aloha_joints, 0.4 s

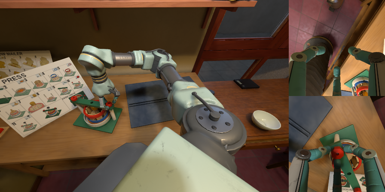R joints 80 45 -71 115 -138 130 136, 447 -210 165, -1 1 -100, 42 91 0, 33, tips 0 -24 145, 22 13 146, -20 13 146. L joints 96 54 -83 106 -128 125 19, 472 295 218, 0 0 -100, 98 18 0, 60, tips 0 38 147, 33 -19 147, -33 -19 146. Torso joints 370. Base. Head -49 46. Camera 79 -61 586, 45 -53 -72, -76 -65 0
[1.675, 0.939, -1.446, 1.848, -2.226, 2.182, 0.339, 0.42, 0.000, 0.038, 0.147, 0.033, -0.019, 0.147, -0.033, -0.019, 0.146, 1.404, 0.779, -1.241, 2.004, -2.411, 2.272, 2.381, 0.23, 0.000, -0.024, 0.145, 0.022, 0.013, 0.146, -0.020, 0.013, 0.146, 0.370, 0.000, 0.000, 0.000, -0.857, 0.803]

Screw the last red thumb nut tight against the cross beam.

[1.675, 0.939, -1.446, 1.847, -2.226, 2.182, 0.339, 0.42, 0.000, 0.039, 0.147, 0.033, -0.019, 0.147, -0.033, -0.019, 0.146, 1.526, 0.800, -1.411, 2.005, -2.258, 2.093, 1.507, 0.26, 0.000, -0.027, 0.146, 0.023, 0.013, 0.146, -0.023, 0.014, 0.146, 0.370, 0.000, 0.000, 0.000, -0.856, 0.803]
